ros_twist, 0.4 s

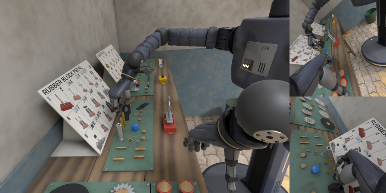R 630 -159 87, 0 0 -100, 91 42 0, 10, tips 15 29 124, 16 64 125, 6 44 74, -10 40 66, -22 39 60. L 496 265 140, 1 0 -100, 11 99 0, 96, tips 15 12 123, 21 -106 124, 4 -106 125, -13 -107 122, -28 -104 102. Base. Camera 708 494 447, -24 -87 -42, -95 30 -7

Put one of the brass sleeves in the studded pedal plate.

right_twist: {linear: {x: -0.001, y: 0.000, z: -0.023}, angular: {x: 0.00, y: 0.00, z: 0.00}}
right_gripper: {position: 0.010}
right_thumb: {thumb_x: 0.000, thumb_y: 0.000, thumb_z: 0.000}
right_index: {index_x: 0.000, index_y: 0.000, index_z: 0.000}
right_middle: {middle_x: 0.000, middle_y: 0.000, middle_z: 0.000}
right_ring: {ring_x: 0.000, ring_y: 0.000, ring_z: 0.000}
right_little: {little_x: 0.000, little_y: 0.000, little_z: 0.000}
left_twist: {linear: {x: 0.000, y: 0.000, z: 0.000}, angular: {x: 0.00, y: 0.00, z: 0.00}}
left_gripper: {position: 0.096}
left_thumb: {thumb_x: 0.000, thumb_y: 0.000, thumb_z: 0.000}
left_index: {index_x: 0.000, index_y: 0.000, index_z: 0.000}
left_middle: {middle_x: 0.000, middle_y: 0.000, middle_z: 0.000}
left_ring: {ring_x: 0.000, ring_y: 0.000, ring_z: 0.000}
left_little: {little_x: 0.000, little_y: 0.000, little_z: 0.000}
cmd_vel: {linear: {x: 0.000, y: 0.000}, angular: {z: 0.000}}
